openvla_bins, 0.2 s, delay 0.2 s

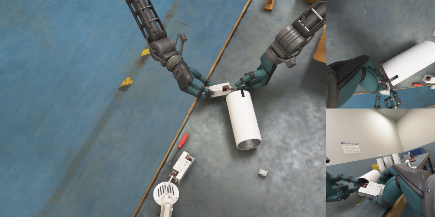R 156 -63 1534, 86 48 18, -16 59 -79, 34, tips 15 21 124, 24 70 125, 7 70 125, -10 44 56. L 253 -73 1502, -91 40 11, -31 -48 -82, 3, tips 15 -34 124, 16 -60 125, 7 -44 74, -10 -40 66. Base. Camera 1352, -8 -49 -87

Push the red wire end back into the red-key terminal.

128 128 128 128 128 128 49 128 128 128 128 128 128 128 128 128 128 128 128 124 129 130 128 128 128 8 128 128 128 128 128 128 128 128 128 128 128 128 128 128 128
